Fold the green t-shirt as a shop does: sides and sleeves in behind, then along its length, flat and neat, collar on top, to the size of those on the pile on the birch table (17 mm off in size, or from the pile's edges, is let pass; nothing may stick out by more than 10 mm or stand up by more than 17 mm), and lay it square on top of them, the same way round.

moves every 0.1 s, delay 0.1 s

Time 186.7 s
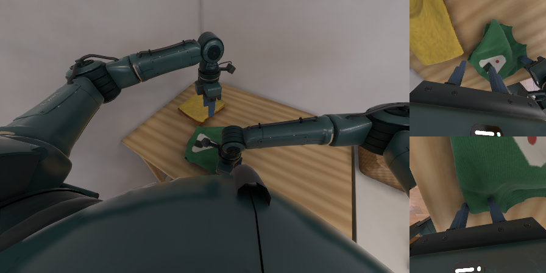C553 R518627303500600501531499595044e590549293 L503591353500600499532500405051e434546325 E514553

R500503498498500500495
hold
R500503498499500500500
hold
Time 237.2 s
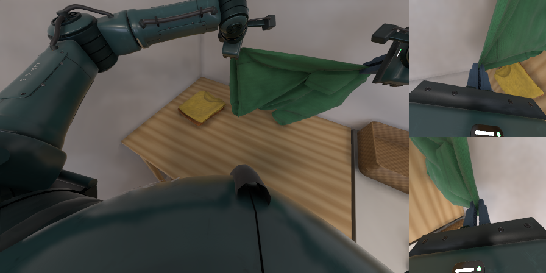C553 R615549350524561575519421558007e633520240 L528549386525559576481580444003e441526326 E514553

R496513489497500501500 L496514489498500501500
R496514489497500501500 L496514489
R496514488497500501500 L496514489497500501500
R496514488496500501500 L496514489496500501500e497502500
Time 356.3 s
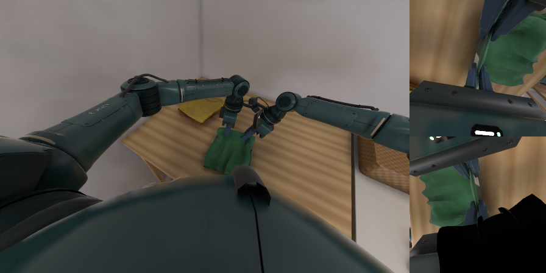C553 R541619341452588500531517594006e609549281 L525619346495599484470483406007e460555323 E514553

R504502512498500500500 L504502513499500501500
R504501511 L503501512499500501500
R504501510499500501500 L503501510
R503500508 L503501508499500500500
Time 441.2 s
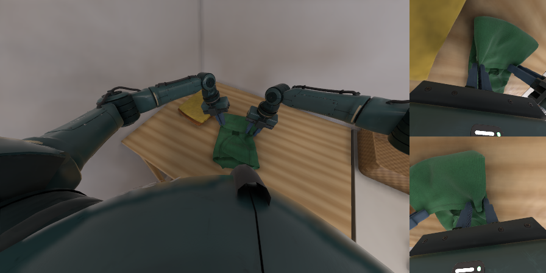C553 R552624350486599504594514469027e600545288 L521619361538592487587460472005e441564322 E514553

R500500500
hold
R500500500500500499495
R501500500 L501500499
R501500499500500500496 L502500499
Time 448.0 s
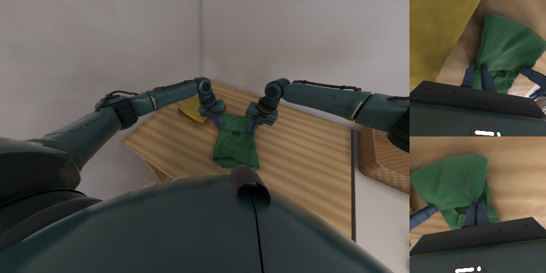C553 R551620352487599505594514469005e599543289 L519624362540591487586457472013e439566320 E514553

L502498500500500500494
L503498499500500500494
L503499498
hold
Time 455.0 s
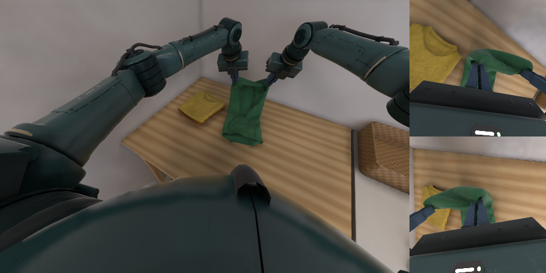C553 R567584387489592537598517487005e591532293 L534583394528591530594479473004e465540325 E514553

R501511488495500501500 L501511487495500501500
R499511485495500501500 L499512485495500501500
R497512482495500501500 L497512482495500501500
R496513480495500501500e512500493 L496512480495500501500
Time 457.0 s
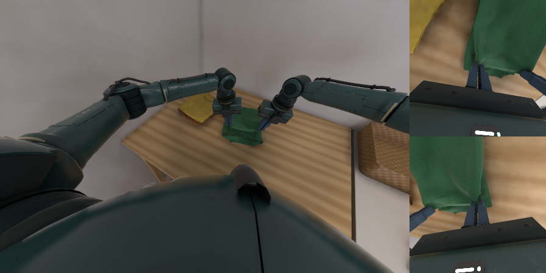C553 R560615348483598507597518482004e608541283 L528614355521598500596479480004e448558324 E514553

R498511490498500501500 L499510491498500500500e497503499
R498509492498500500500 L499510491e498503499
R499508493 L499509492499500500500e498503499
R498508494499500500500 L498508494
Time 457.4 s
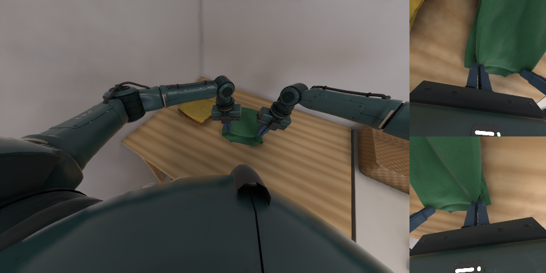C553 R560620344483598504597518481004e609543282 L527619351521598498596479481004e446561323 E514553

R499507495 L499507495499500500500
R499506496 L499506496499500501500
R500503497 L500503497
hold
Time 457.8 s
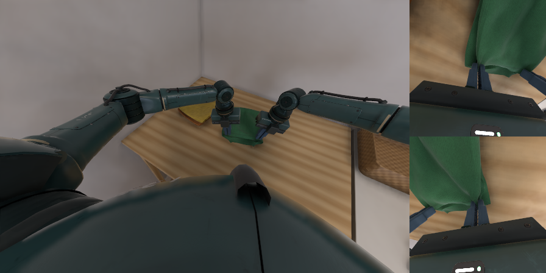C553 R559623342483598504597518481004e609544281 L527622349521598497596479481004e446562322 E514553

hold
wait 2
R501500502499500500500 L499500502
R502501504 L499501504
R502502506 L500501506
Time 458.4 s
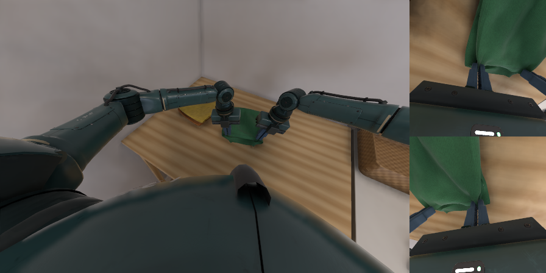C553 R560623342483598503597517481004e609545281 L527622349520598496596479481004e446562322 E514553

R502502506 L500501506499500500500
R501501506 L500500506
R502501505500500500512 L500500505500500500512
R504500502 L498500503
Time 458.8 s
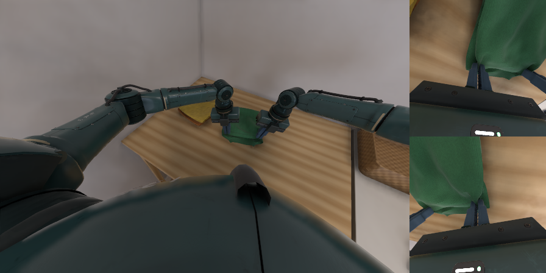C553 R560623345483598503597517481004e608546282 L526622352520598496596479481004e447562322 E514553

R506499500500500500520 L495499502500500500522
R507498499 L492498502
R507498498 L492498501
hold
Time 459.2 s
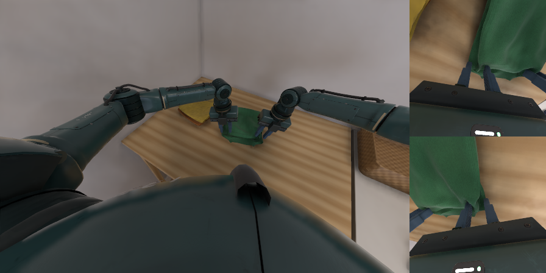C553 R563623345483598503597517481028e608546282 L524622353520598496596479481028e446562322 E514553

L499500500
R501500500
hold
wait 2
R501497500501499500500 L499496501500501500500
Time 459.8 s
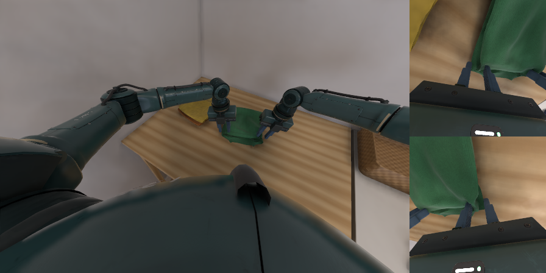C553 R564623345483598503597517481028e609545281 L523622353520598496596479481028e444562322 E514553

R502493500501498500503e503493498 L498493501500503500503
R503491500501497500500 L497491501500503501500
R503491500501496500500 L496491501501503501500
R503492499501496500500 L496491501501504501500
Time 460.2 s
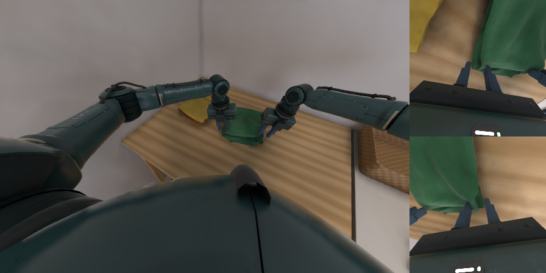C553 R565620345483598503597518485031e610543281 L522619353520598495595480478031e444560323 E514553

R503492499501496500500 L496492501500504501500
R503492499501495501500 L497493501500505501500
R503492499502493501505 L498493500500508501505
R503492498503489500500 L498493499501511502500
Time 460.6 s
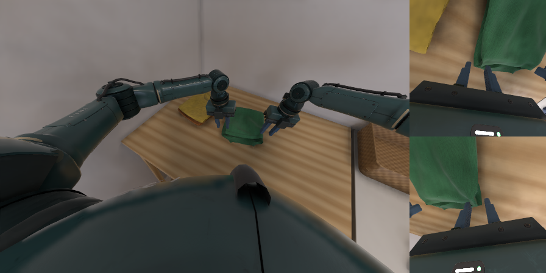C553 R566616345482598504598519492031e612542279 L521615353518598494594481470032e443559323 E514553

R502493498504486500508 L497493498501514503503
R502493497504485501500 L497493497501516503500
R502493497504485501503 L497493497501516503503
R502493496505484500500 L497493497501517503500
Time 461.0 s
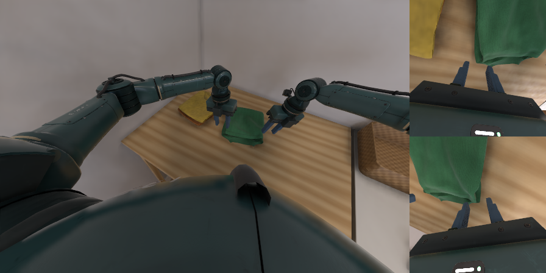C553 R567613343480598506597519514042e614541277 L520612352513599492586485451042e444556324 E514553

R502494496505484500503e505495495 L497493497501517503503
R501494496505483501500 L498494496501517503500
R501495496505483501503 L498495497501518503503
R501496496505483501500 L497496497501518504500
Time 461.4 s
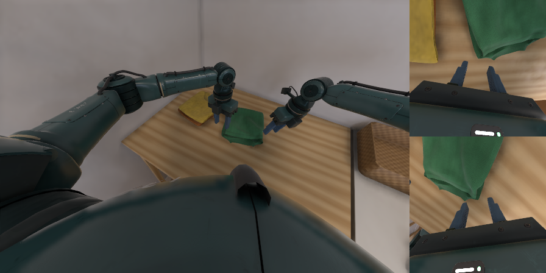C553 R568611342477597508590518540048e617540274 L518610351506599491570490430048e446554325 E514553

R500496497505483500503 L498496498501517504503
R499498497505484500500 L499498499501517503500
R499500498504484501500 L500499500501517503500
R498500498504484501500 L500500499501516503500e508493502
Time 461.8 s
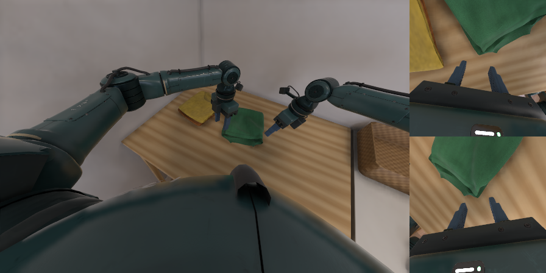C553 R568610340475596509577515562051e619541272 L518609350498600492550494413051e449552325 E514553

R497500499504485500503 L502501499501515503503
R495501499504486500500e500499500 L503501498501515502500
R494501500504486501500 L503501498501515502500
R494501500504487501500 L504502498501514503500
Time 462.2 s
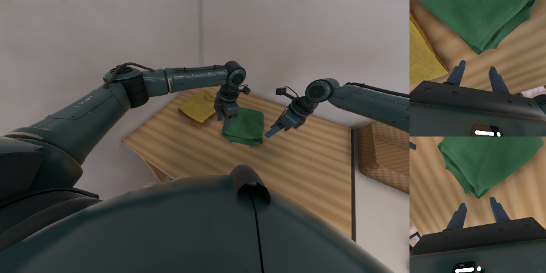C553 R566609340472596508560511579054e619541271 L518608350493600495528497404054e452550326 E514553

R494502500504487500503 L505503498501514503503
R493503500504487500500 L505503497501513502500
R492503501504488501500 L505503497501512502500
R492503501503489501500 L506503498501512502500
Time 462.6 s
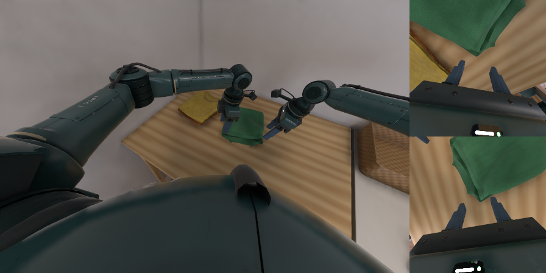C553 R563610340469595508543506590057e619543272 L521609348488599498508499400057e456549325 E514553

R493504501503489500500 L506504498501512502500
R493504501503490500500 L505504498500511502500
R492503501503490501503 L505504498500510502503
R493503502503491501500 L505504498501509502500
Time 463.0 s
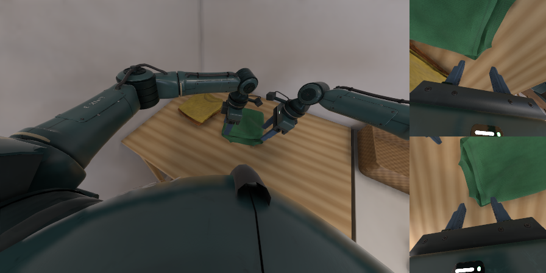C553 R560612340467594507528502596057e617544273 L523611348485599501490499400057e460549325 E514553

R494504501502493500500 L505504498501508501500
R496503500501496500500 L503502499500505501500
R499501500
L500500500
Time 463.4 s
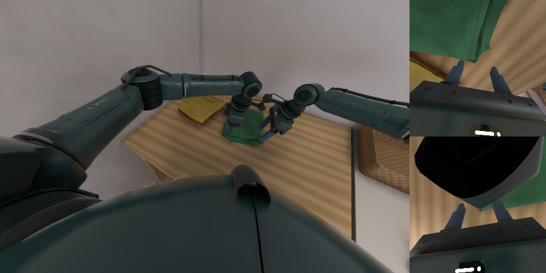C553 R558613341466594507519500598060e616546274 L525612347483598503480500402060e462550324 E514553

hold
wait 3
R501500499500499500500 L501500499 B501502499
R502500498 L502500498 B501504498
R503500498 L503500497500499500500 B502506497
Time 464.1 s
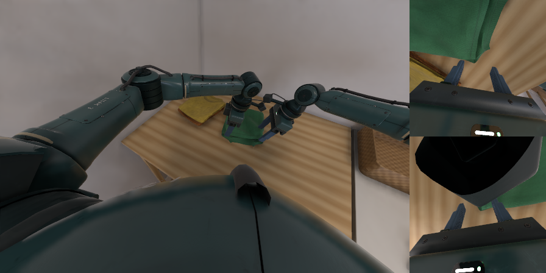C553 R558613340466594506519500598060e616546274 L525612347483598503481500402060e462550324 E514553

R504500497500499500500 L504500496 B503508496
R505500497e503496497 L505500495500499500500 B503510495
R505500496500499500500 L505501495 B503512494
R506499496 L505500494500498500500 B504513493
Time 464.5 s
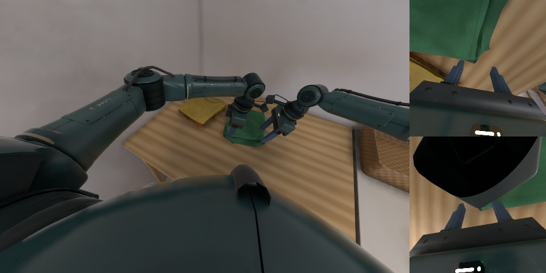C553 R560613339466594506518500598060e618545273 L527612345483598503482500402060e464550323 E514553

R507500496500499500500 L506500494 B505513493
R507500496500498500500 L507500494500499500500 B505514493
R507500495 L507500493500499500500 B505515493
R507500495500498500500 L507500493500498499500 B505515493
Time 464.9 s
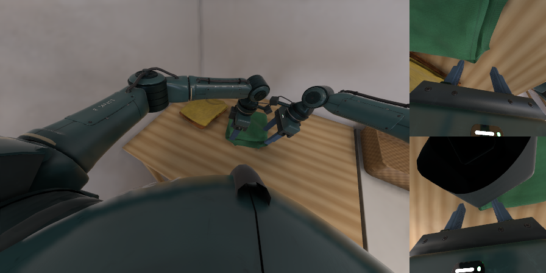C553 R563613337466594505515500599060e620545271 L530613342482598503484500401060e467550323 E514553

R507500495 L507500494 B504514493
R507500495500499500500 L507500494500499500500 B504513493
R506500495500499500500 L507499494 B504513493
R506500497500499500500 L506500495500498500500 B504512494
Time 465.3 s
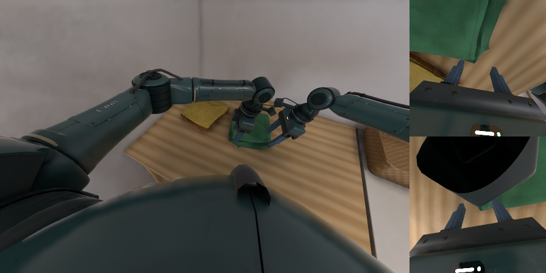C553 R566613335466594505513500599060e621545268 L532613340483599502486500401060e468551322 E514553

R505501497500499500500 L505500496 B503510495
R504500497500499500500 L504500497 B503508496
R503500498 L503500497 B502506497
R502500499 L502500498500499500500 B501505498
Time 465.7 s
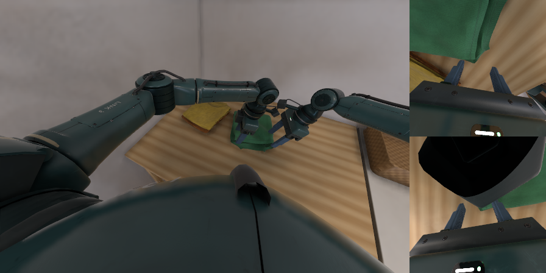C553 R568613334466594504512500599060e622545266 L535612338483599502488500401060e471551322 E514553

hold
hold
hold
R500502500 L501502500
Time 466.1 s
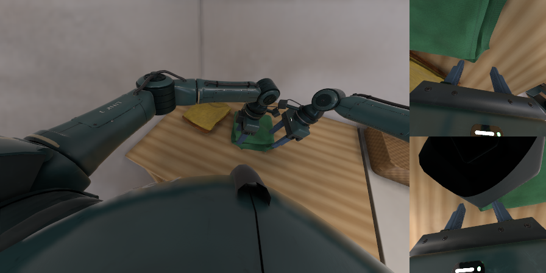C553 R569613334466594504512500599060e622545266 L535612338483599502489500401060e471551322 E514553

R500504499501501500500 L502504499501501500500
R501507499502501500500 L503507499502501500500
R501508499502501499500 L504508499502501500500
R501509499502501499500 L503509499503501500500
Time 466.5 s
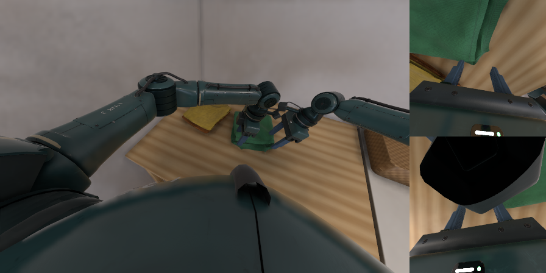C553 R569615333466594506513498599060e623546265 L536615337483598504488502401060e472552321 E514553

R501509499503501500500 L503510499503502499500
R501510499503501500500 L503510499503502499500
R500511499503501499500 L502510500
R500510499 L500511500501501500500
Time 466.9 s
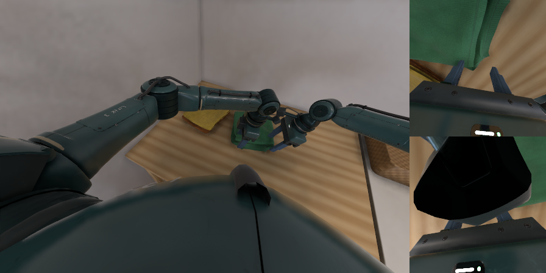C553 R569620333467594511514494599060e624547264 L538619337484598508485506401060e473554320 E514553

R500510500 L500511500
R500510500 L500510500
R500508500 L500508500
R500506500 L500507500
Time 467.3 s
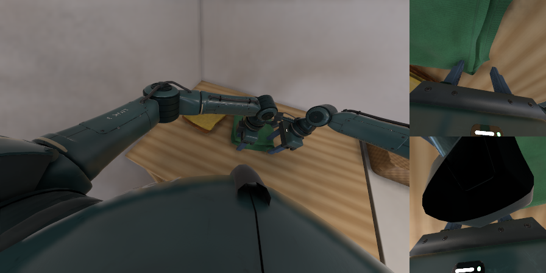C553 R569624333467594512515493599060e623549264 L537623337484598509485507401060e473556320 E514553

R500505500 L500506500
R500504500
hold
hold
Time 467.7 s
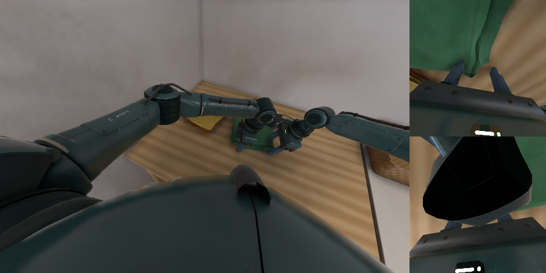C553 R569626333467594512515493599060e623550264 L538625337484598509485507401060e474557319 E514553

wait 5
R499501500 L500501500
R499502501 L500502500
R499503501 L500503500
R499503500
R499503500 L499502500
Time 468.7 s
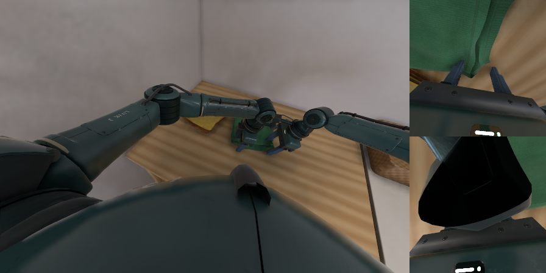C553 R569626333467594512515493599060e623551264 L538626337484598509485507401060e474558319 E514553

L499502500
R499502500 L499503500
R499503500
hold
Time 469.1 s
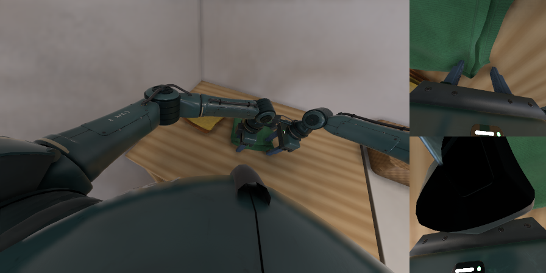C553 R568627333467594512515492599060e623551264 L538626337484598510485507401060e473558319 E514553

L499503500
hold
R499503500
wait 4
R500503500499498500500 L499503500500501500500
R501504500501494500500 L498504500501502500500
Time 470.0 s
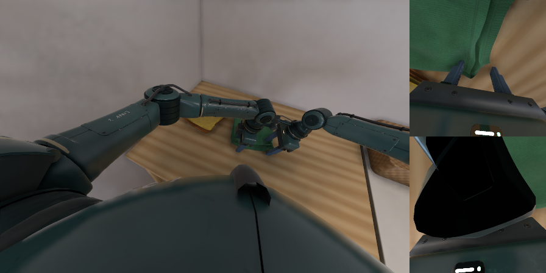C553 R568627333467594512514492599060e623551265 L538626337484598510484508402060e473558319 E514553

R502504499502490500500 L498504500502504500500
R503504499502489500500 L498503501502505500500
R502504500501492500500 L498503501501503500500
R501504500500496500500
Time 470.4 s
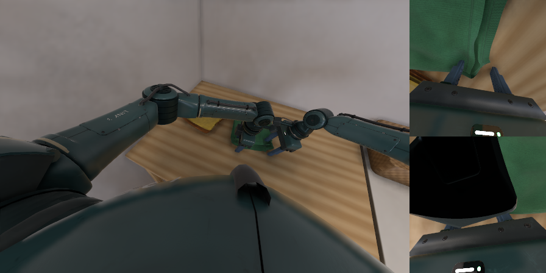C553 R569627333466593511502488599060e623552264 L537626338486598515479512403060e472558320 E514553

R501504501500499500493 L499503501500501501493
R501504503 L499503503
R501504504501499500491 L500503505501500500487
R501504504502499500500 L500503505502500499500
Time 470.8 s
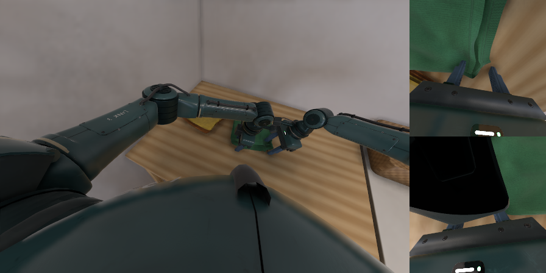C553 R569627334465593512500487599049e622552265 L537626338486598516478512403049e472558320 E514553

R501504503502500500493 L500503504502500500492
R501504504502500500500 L500503506502499500500
R501503504502500499492 L500502505502500500490
R501503505 L500502506502500500490
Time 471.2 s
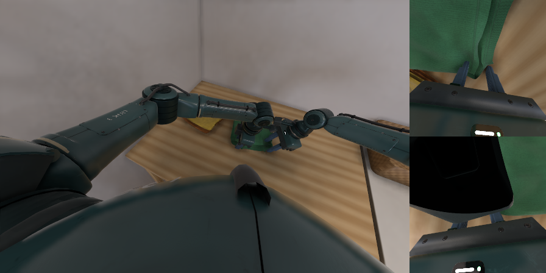C553 R569627336465592515499484599035e623553264 L538626340487597519478516404035e472558320 E514553

R500503503500501500490 L500503504501500500494
R501503504500502500500 L500502504500499500500
R500503503500502500495 L500503504500498500493
R500503503500503500500 L500503505
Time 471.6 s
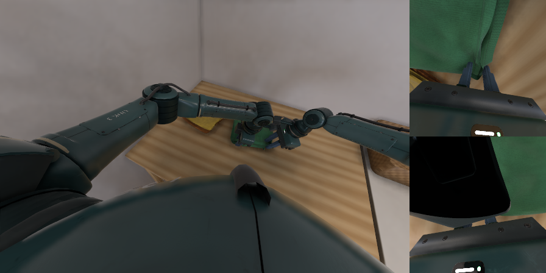C553 R569627337466592517501482598020e622553265 L538626341487597521479517404021e472557320 E514553

R500504503499504500494 L500503504500498500495
R501503503499504500500 L500503504499498500500
R501503503499504499493 L500503504499498501493
R501503503499505499493 L500503504500498501493
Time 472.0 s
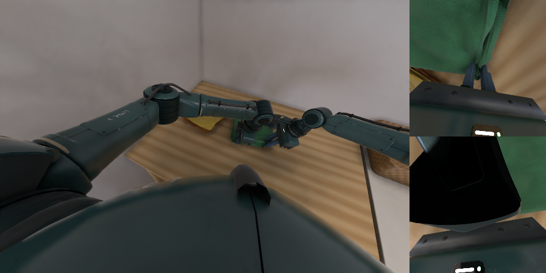C553 R569627339466592519506482598011e622553265 L538626343486597520481518403011e473557320 E514553

R500504502499504500500 L500503503
L500503502500499500500
R501504501
hold
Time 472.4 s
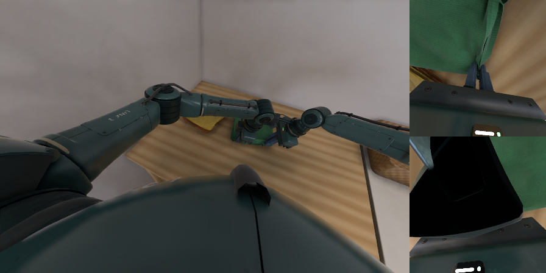C553 R569627340467592520511483598008e622553266 L538626344486597520483518403008e474557319 E514553

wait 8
R500502501 L500502502
R501500501 L500500503
R501498502 L500497503
R501496502 L500495503
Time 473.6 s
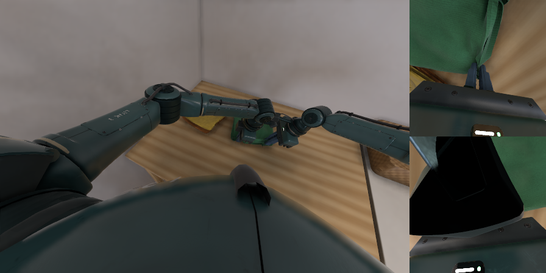C553 R569626340467592520510483598007e622552265 L538625344485597520483518403008e474557319 E514553

R500494502500501500500 L500493503
R500492503 L500492503500499500500
R500490503500501500500 L500490504
R500489503500501500500 L501490504
